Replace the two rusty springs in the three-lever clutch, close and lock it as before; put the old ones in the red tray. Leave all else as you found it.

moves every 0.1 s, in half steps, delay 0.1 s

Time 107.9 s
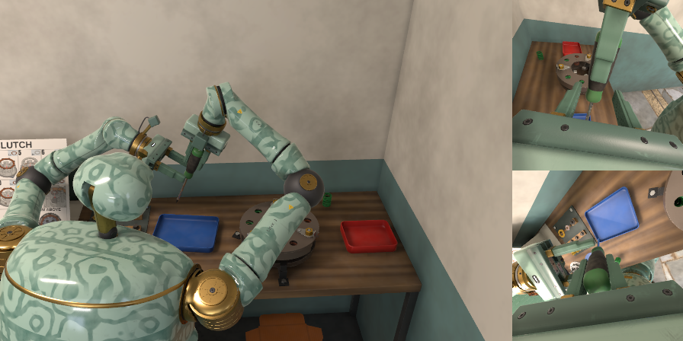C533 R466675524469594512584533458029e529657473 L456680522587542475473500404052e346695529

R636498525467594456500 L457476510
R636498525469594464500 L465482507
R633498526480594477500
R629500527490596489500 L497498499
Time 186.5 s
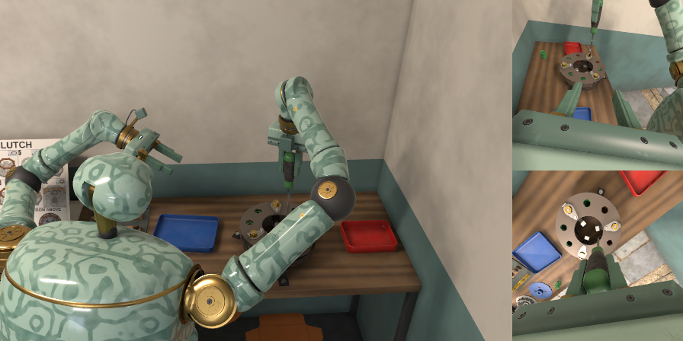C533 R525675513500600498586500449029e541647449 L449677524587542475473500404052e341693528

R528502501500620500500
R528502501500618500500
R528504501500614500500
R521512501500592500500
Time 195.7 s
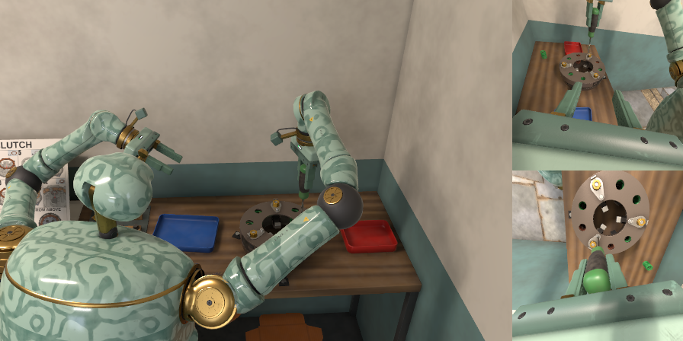C533 R535684513499600499468501595029e544648444 L449677524587542475473500404052e341694528

R496498495500606500500
R497500497501608502500
R496498499500608500500
R496498499500608500500
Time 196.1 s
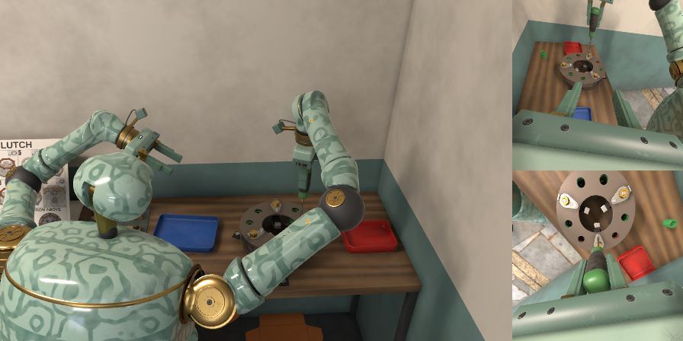C533 R534683512499600499542501591029e544649444 L449677524587542475473500404052e341693528

R496498501500608500500
R496500501501608502500
R498500501500608500500
R498498501500608500500
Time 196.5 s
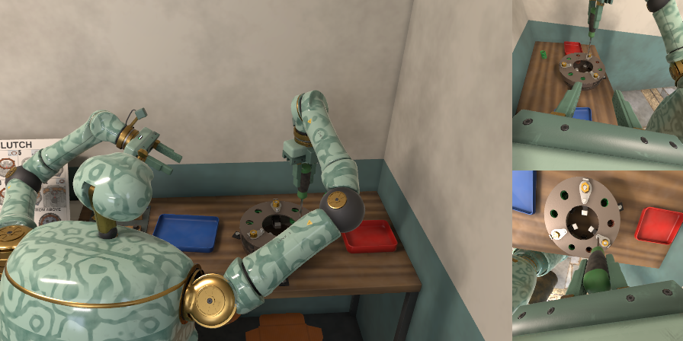C533 R534683513499600499597501526029e545652446 L449677524587542475473500404052e341694528

R496498501500608500500
R499500503500608500500
R499500503500608500500
R501498502500610500500
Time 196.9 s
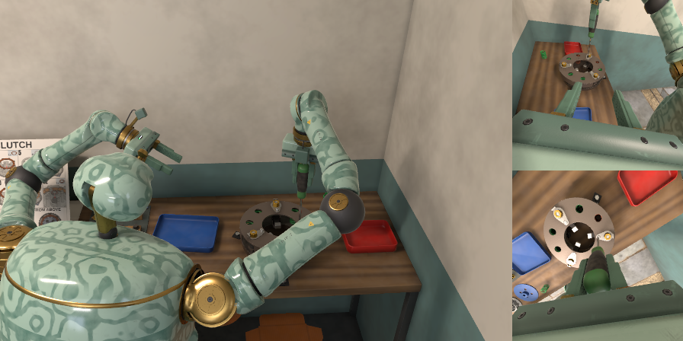C533 R534683513499600499591500459029e546653447 L449677524587542475473500404052e341693528

R501498502500610500500
R501500502498600501500e504520513
R500502500498564501500
R501504497500526500500
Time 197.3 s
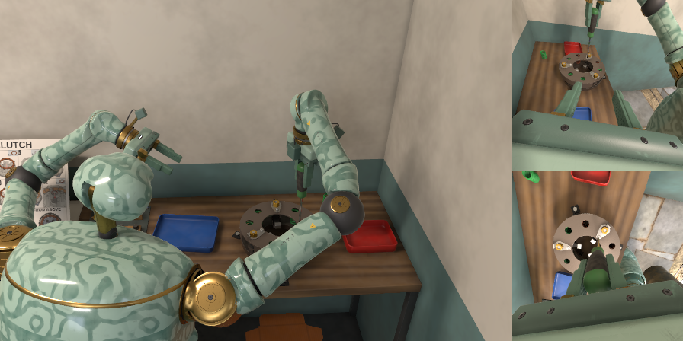C533 R534684514499600499537499407029e547657449 L449677524587542475473500404052e341693528

R502500493
R503500491
R506500492
R504500492
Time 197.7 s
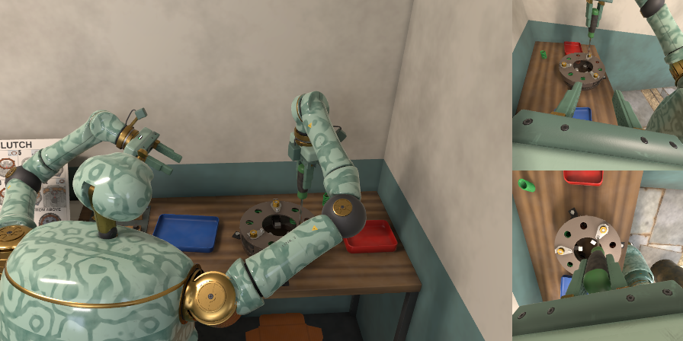C533 R534684513499600500535500406029e547658448 L449677524587542475473500404052e341693528

R499502498
R495504504
hold
R499502503
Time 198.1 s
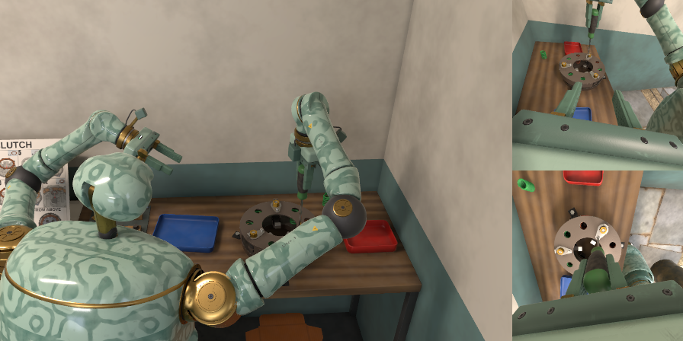C533 R534684513499600499535499406029e547658449 L449677524587542475473500404052e341693528

R500502500
hold
R500502500501492502500
R499502498501454502500
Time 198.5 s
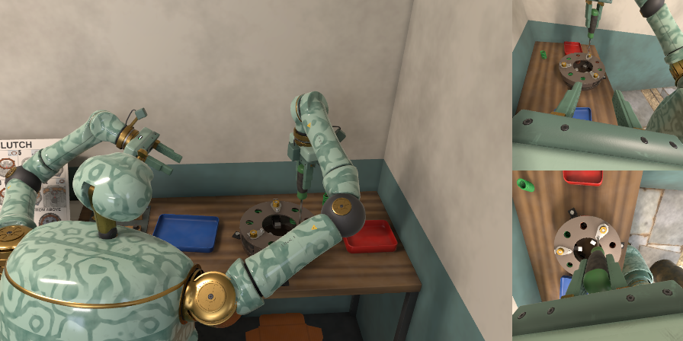C533 R534684513499600499535499406029e547658449 L449677524587542475473500404052e341693528

R499502496502412499500
R499502496502392499500
R501502497500386500500
R501502497500386500500
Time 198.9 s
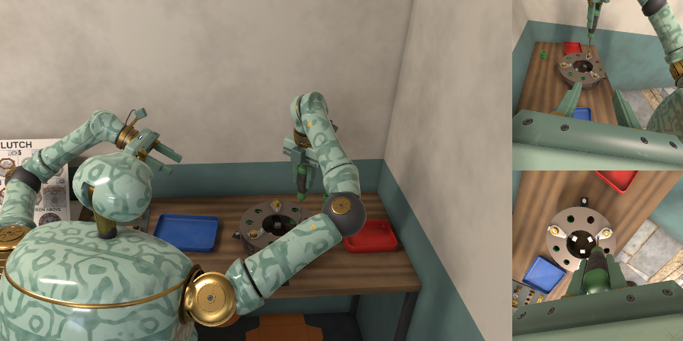C533 R534684513499600500582500443029e547656447 L449677524587542475473500404052e341693528

R501502497500386500500
R501502497500386500500
R502502499500386500500
R502502499499386498500
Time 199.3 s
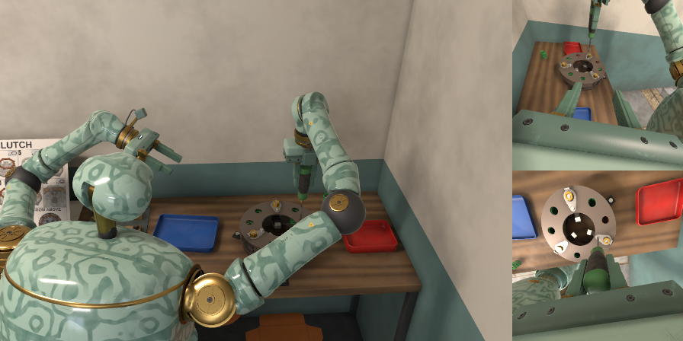C533 R534684513499600499595502531029e546653446 L449677524587542475473500404052e341694528

R502502499501386497500
R502502499502386499500
R502502499502386499500
R502502499500386500500
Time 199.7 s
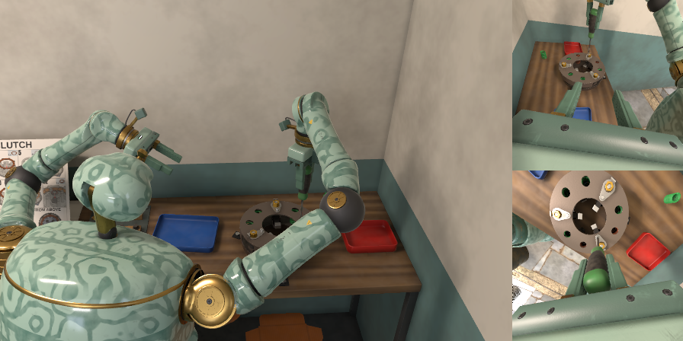C533 R534684512499600499552501586029e545651445 L449677524587542475473500404052e341693528

R503502501499386498500
R503502501502388499500
R502500499502396499500
R502496499502444499500
